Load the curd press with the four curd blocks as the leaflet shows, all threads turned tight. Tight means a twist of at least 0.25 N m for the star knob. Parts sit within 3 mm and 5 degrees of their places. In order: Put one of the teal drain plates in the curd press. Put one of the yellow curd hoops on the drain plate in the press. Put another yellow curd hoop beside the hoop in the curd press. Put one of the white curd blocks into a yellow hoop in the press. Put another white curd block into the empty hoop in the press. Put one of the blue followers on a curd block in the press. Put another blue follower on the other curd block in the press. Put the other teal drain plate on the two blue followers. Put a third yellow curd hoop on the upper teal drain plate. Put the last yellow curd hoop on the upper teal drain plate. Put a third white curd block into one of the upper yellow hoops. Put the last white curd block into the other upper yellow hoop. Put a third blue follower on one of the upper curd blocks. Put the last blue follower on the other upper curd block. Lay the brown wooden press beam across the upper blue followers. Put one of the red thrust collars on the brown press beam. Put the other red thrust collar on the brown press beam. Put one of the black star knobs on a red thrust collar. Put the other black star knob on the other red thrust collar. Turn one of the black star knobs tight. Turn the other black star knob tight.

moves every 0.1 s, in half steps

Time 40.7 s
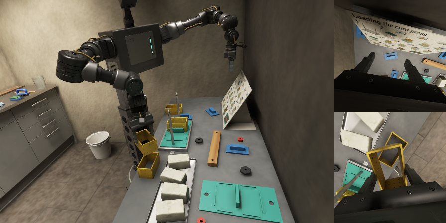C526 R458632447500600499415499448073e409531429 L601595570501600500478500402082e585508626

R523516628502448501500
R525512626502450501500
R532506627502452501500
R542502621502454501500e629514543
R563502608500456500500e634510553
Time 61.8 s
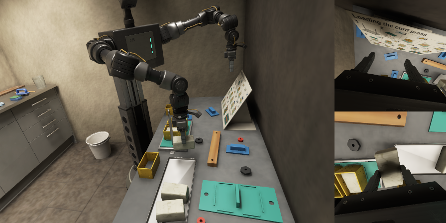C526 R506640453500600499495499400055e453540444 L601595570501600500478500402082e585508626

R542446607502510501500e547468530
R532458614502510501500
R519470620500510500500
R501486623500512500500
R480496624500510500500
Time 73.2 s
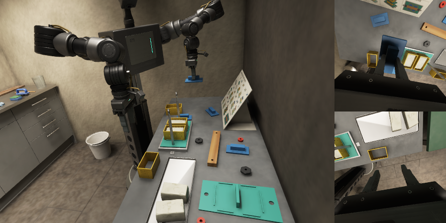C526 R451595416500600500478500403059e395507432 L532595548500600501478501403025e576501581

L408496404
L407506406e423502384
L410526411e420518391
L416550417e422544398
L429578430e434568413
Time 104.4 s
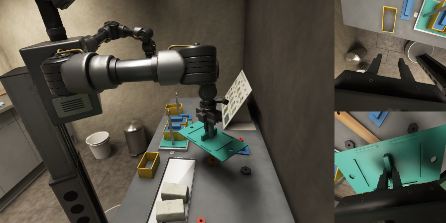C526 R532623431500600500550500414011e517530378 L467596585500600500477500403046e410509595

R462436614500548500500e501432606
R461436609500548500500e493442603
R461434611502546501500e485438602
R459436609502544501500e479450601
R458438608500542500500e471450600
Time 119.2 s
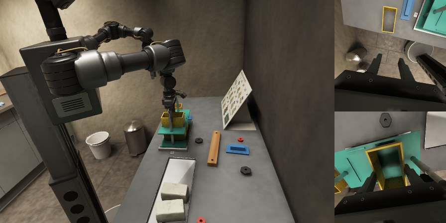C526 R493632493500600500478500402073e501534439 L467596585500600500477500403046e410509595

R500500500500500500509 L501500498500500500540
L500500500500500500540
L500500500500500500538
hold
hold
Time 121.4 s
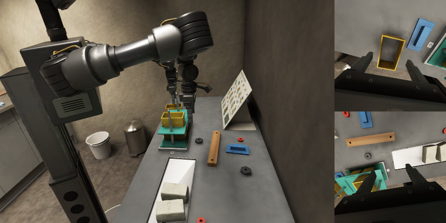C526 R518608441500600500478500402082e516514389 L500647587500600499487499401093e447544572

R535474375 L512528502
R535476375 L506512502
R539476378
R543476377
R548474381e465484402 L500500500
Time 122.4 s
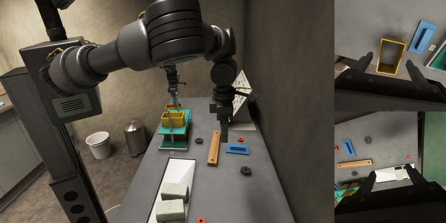C526 R538596385499600500478500402082e504508341 L501650587500600500487500401093e450548568

R514492471
R504496487
hold
R500500500
R500500500
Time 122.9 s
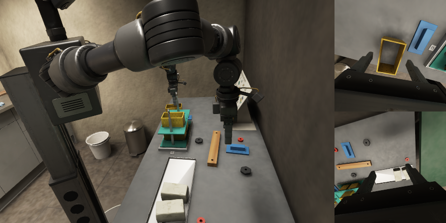C526 R540595383500600500478500402082e502507339 L501650587500600500487500401093e450548568

hold
hold
L494504500
L485508499
L478522501
L476536503
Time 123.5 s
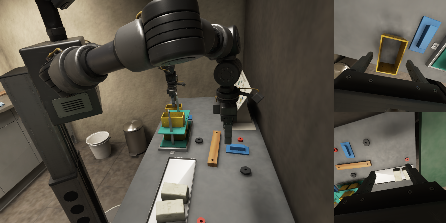C526 R540595383500600500478500402082e502507339 L498653587500600500487500401093e448549570

L483544501
L494542500
L501530498
L501516498
L500506500
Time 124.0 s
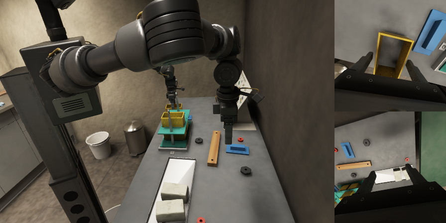C526 R540595383500600500478500402082e502507339 L496661587500600500487500401093e448555568

hold
hold
hold
hold
L500498500500500500477
hold
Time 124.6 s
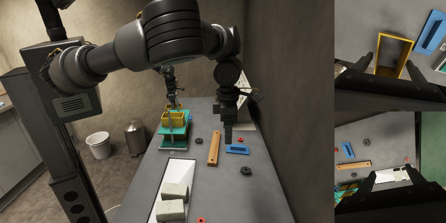C526 R540595383500600500478500402082e502508339 L496661587500600500487500401093e448556568

hold
hold
hold
hold
hold
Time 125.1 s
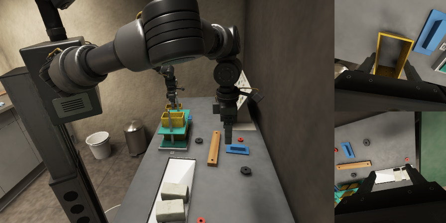C526 R540595383500600500478500402082e502508339 L496661587500600500487500401074e448556568

hold
L498498499
L498492499500500500495
L498476499
L498454499
L487434489
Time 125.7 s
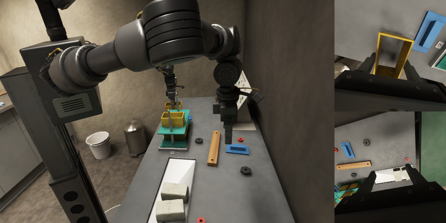C526 R540595383500600500478500402082e502508339 L496654587500600500487500401073e446551571

L470418471
L453412451e449416563
L439412431e447422556
L434418415499502502500e452440543
L442426403499504502500e470452526
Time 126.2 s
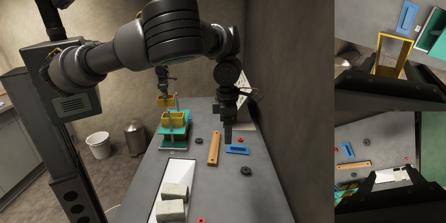C526 R539595383500600500478500402082e502507339 L483633571501600501486501401073e434533586

L454430392499504502500
L467434386499504502500
L481438380499504502500
L494444374499506502500
L511454373499506502500
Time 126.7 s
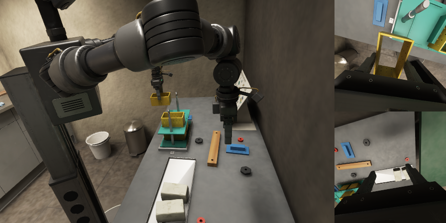C526 R539595383500600500478500402082e502508339 L477617541501600501482501402073e438523582

L530470373499506502500e581478422
L549488384e584472408
L570504405499504502500e579484402
L577510433e561502417
L570510460e542510438
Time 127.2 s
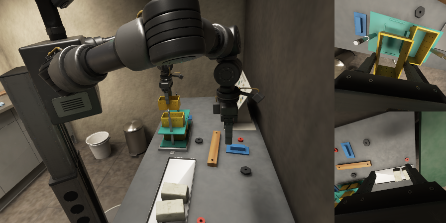C526 R540595382500600500478500402082e503507339 L493616516499600501478500402073e458519560

L553508480e523506461
L532502492499502497500
L516498497
hold
hold
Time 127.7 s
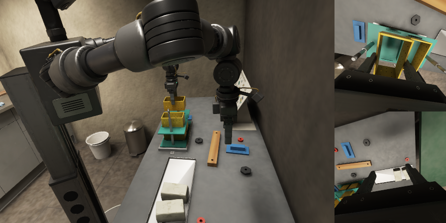C526 R540595383500600500478500402082e502508339 L499616514500600500477500403073e461520554

hold
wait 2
L499506502
L499514502
L500528500
L500540500
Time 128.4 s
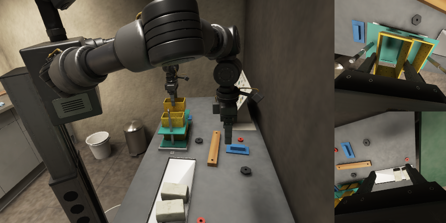C526 R540595383500600500478500402082e502508339 L499619515500600500478500403073e462522554

L499550502
L499550502
L500540500
L500528500
L498518499
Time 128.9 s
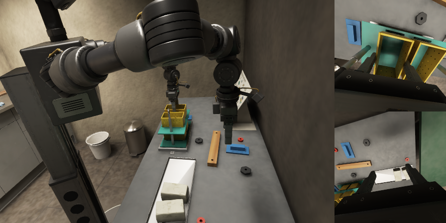C526 R540595383500600500478500402082e502508339 L499630515500600500478500403073e463530553

L498510499
hold
hold
R500500500500500500490 L500502500502500501510
L500502500502500501509
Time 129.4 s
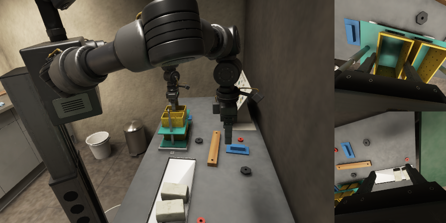C526 R540595383500600500478500402080e502508339 L499632515500600500477500403074e463531553

hold
hold
R496500499 L499496502
R490502499 L499490502
R478508495501498498500 L500480500
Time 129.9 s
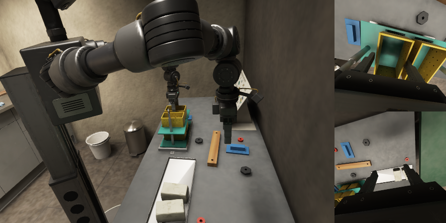C526 R539596383500600500478500402072e502508338 L499631515500600501478500403082e463531552

R463522492501496498500 L500466500
R446540486500494500500 L491456514
R430556483500492500500e482526465 L474452540
R419572484500490500500 L460452569
R409584482500486500500 L451452591
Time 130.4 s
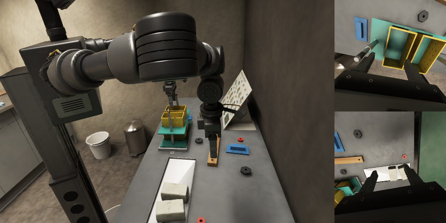C526 R524608379500600500484500401072e498514330 L495620522500600501478501403082e457523561

R409590482500484500500 L449454603
R411594481500484500500e481568468 L451454610e422460583
R414600480500486500500e482574473 L453456615e418462576
R418600481500488500500e480576477 L457458616e416466567
R420596480500490500500 L456460618
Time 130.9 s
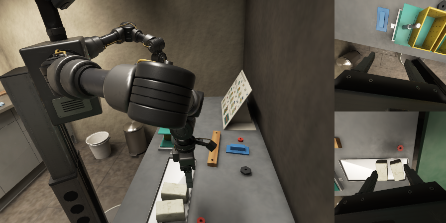C526 R502633374500600499497499400072e494531323 L482609551500600500477500403082e437513582

R425588484 L453458617
R434576484502498501500 L453458611
R448560487e475548485 L453460602
R464542488 L460464588
R481524494 L469472568
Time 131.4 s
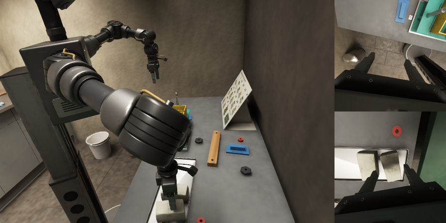C526 R486651370500600500500500400072e489544319 L470598578500600500477500403082e415508593

R492512497 L480480546
L488490530
R500500500 L497494516
hold
L500500500500500500500
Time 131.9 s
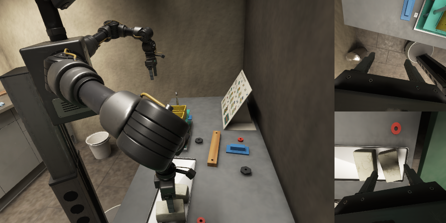C526 R485652370500600500500500400072e488545319 L468595585500600500478500403082e411508595

hold
hold
hold
R496504501
R492510499
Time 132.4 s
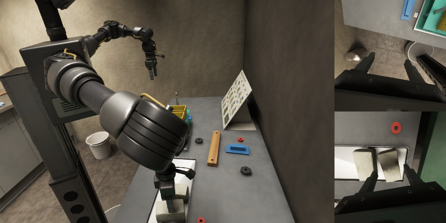C526 R485653370500600500500500400072e488545319 L467596585500600500478500403082e411508595

R489518501
R489526501
R492530499
R496528499
R500520500
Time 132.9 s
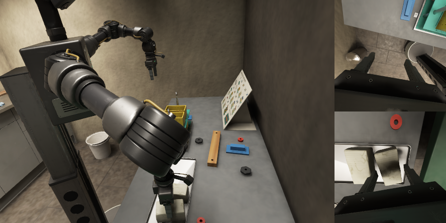C526 R483659369500600500500500400072e488549320 L467596585500600500478500403082e411508595

R500512500
hold
hold
hold
R500500500498500499497
R500500500498500499496
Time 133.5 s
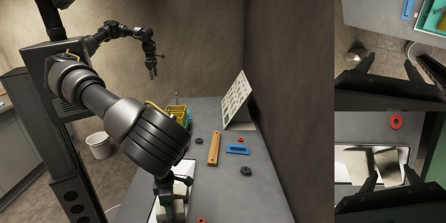C526 R483660369500600500500500400068e489550321 L467596585500600500478500403082e411508595

hold
R500500500500500500497
hold
R500500500500500500497
hold
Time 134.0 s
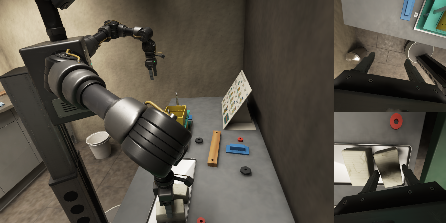C526 R483660369500600499500499400062e489551321 L467596585500600500478500403082e411508595

R500500500500498500497
hold
R500500500500500500497
hold
R500500500500500500497
hold
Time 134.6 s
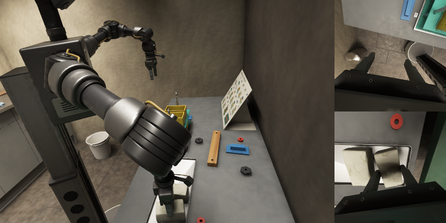C526 R483660370500600499500499400055e489551321 L467596585500600500478500403082e411508595

hold
R500496500
R500490500
R499474502
R499454502
R504430512
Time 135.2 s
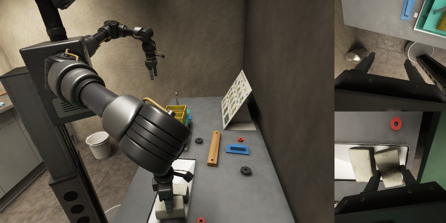C526 R483654370500600499500499400055e489548320 L468596585500600500478500403082e411508595

R511412531
R524410561500502500500e551458544
R536420588e576460582
R544434609500502500500e586464609
R549446620500504500500e582466622
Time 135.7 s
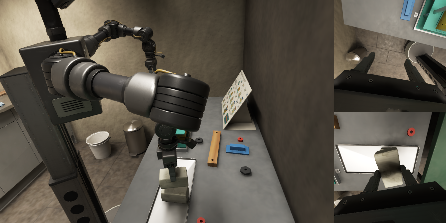C526 R491634389500600500499500400055e502538334 L468596585500600500478500403082e411508595

R547454623500506500500
R545458625500508500500
R543460624500508500500
R544460627500508500500
R542462628500508500500e525464620 Le500498500
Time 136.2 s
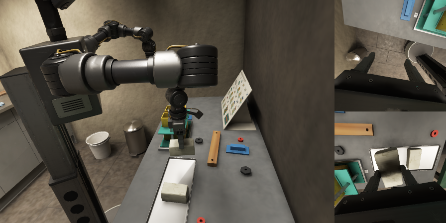C526 R502624422500600499491499400055e516531366 L468595585500600500478500403082e411508595

R540462627502508501500e515448621
R537460628503508499500e506450620 Le501494498
R533460627501508498500e499464618
R527460629501508498500e490474617
R520468629500508500500e484484619
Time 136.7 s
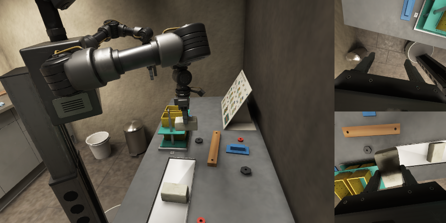C526 R511615455500600499484499401055e517521398 L467596585500600500478500403082e411507595

R509470632500508500500e470468627
R491474634503508499500e461472628
R465486623501506498500e457492616
R441494607503506499500e459508598
R432504578e464512577
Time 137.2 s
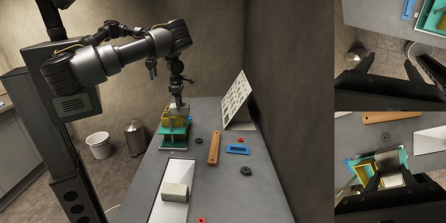C526 R503611487500600500478500402055e507518428 L467596586500600500478500403082e411507595

R436506552e471510556
R452504530
R469504517500500500500
R485500508
hold
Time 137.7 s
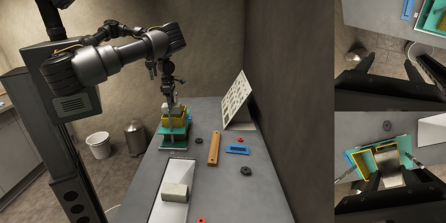C526 R494612493500600500478500402055e502520437 L468596585500600500478500403082e411507595

R498498499
hold
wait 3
R501502498
R501510498
R501522496
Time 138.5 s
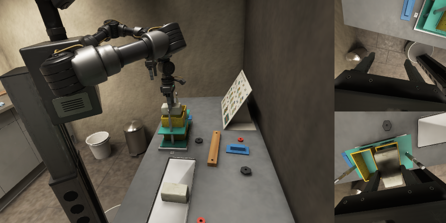C526 R494614493500600500478500402055e502520437 L467596585500600500478500403082e411507595

R501534496
R501542498
R500544500
R500536500
R501528498
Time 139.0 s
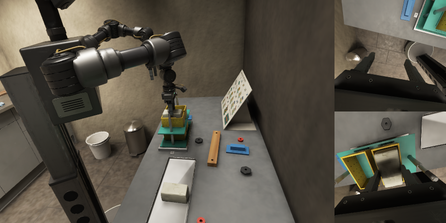C526 R494624493500600500478500402055e502528438 L468596585500600500478500403082e411507595

R500516500
R498508499
hold
hold
hold
R501498498500500500504
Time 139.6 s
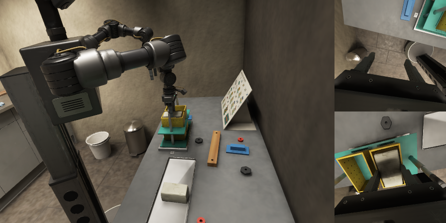C526 R494627493500600500478500402055e502530439 L468596585500600500478500403082e411507595

hold
hold
R500500500
R500498500
R500494500
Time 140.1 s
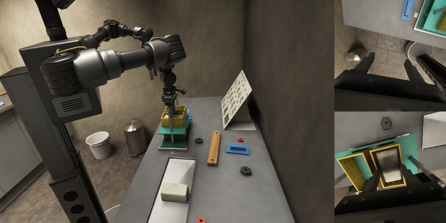C526 R494626493500600500478500402059e502530439 L467596585500600500478500403082e411507595

R504484493
R510474482
R520470460
R527474431
R529486406e541480417
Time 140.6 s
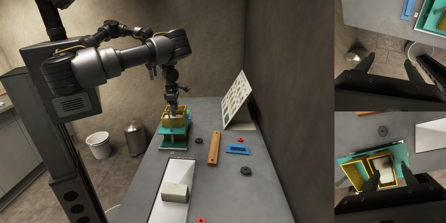C526 R499620483501600500478500402059e506525430 L467596586500600500478500403082e411507595

R525502386499502502500e544486399
R516516377
R506526374500502500500
R498534373
R495536376500502500500
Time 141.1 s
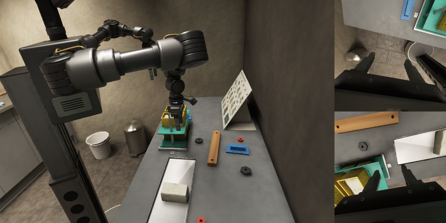C526 R502626451500600500477500403059e516526403 L468596585500600500478500403082e411507595

R491540377e511524396
R485542381e504524400
R479544381500502500500e496532399
R474546382e491534396
R473548386500504500500
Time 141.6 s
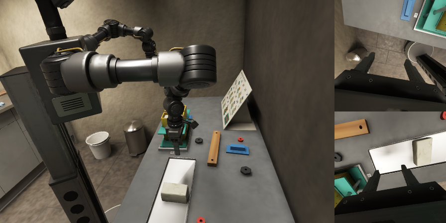C526 R497637420500600500475501403059e517533375 L467596585500600500478500403082e411506595

R470550387
R473548392e463552384
R477548398e454550390
R483542412e457534408
R488532429498502499500e465520429
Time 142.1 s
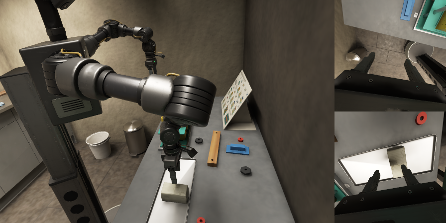C526 R491649394500600500474500403059e508544347 L467595585500600500478500403082e411507595

R492522453
R498514474
R499506489
R499502496
hold
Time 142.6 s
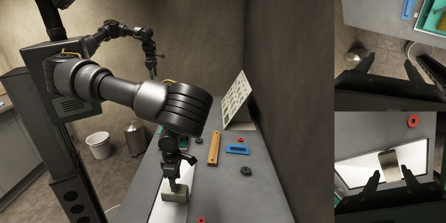C526 R491652389500600500473500404059e504546340 L467596585500600500478500403082e411507595

hold
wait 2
R500500500500500500513
hold
R500500500
hold
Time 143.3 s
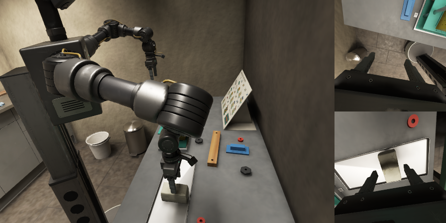C526 R491652389501600500473500404072e504546340 L467596585500600500478500403082e411507595

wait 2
R497502501
R495506503
R491512503502498501500
R488522504
R491530503500498500500
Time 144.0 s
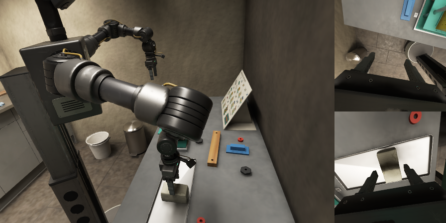C526 R489655390500600500474500403072e504549341 L467596585500600500478500403082e411507595

R496532501
R498524499
R498516499
hold
R500502500
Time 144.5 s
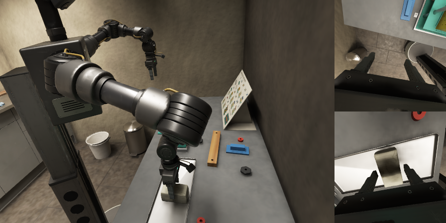C526 R488660390500600500474500403072e504553342 L467596585500600500478500403082e411507595

hold
R500500500
hold
R500500500500500500497
R500500500500500500496
hold
R500500500500500500497
hold
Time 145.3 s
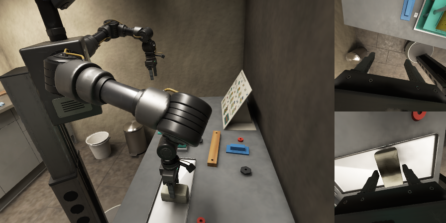C526 R488660390500600500474500403065e503553342 L467596585500600500478500403082e411507595

R500500500500500500497
hold
R498500499500500500497
hold
R500500500500500500497
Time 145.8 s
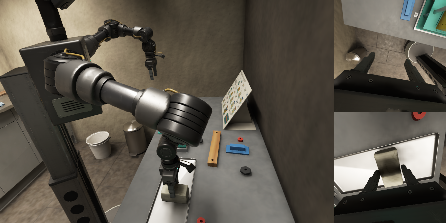C526 R488660390500600500474500403059e503553342 L467596585500600500478500403082e411507595

hold
R500500500500500500497
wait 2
R500498500
R500494500
R500488500
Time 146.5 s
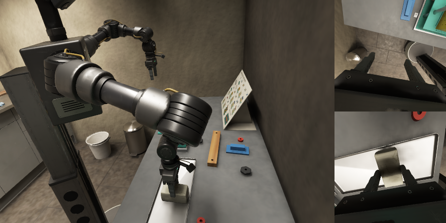C526 R488660390500600500474500403055e503553342 L468596585500600500478500403082e411507595

R500474500
R499460504
R499456516500502500500
R499460534500504500500e523476537
R498470544500504500500
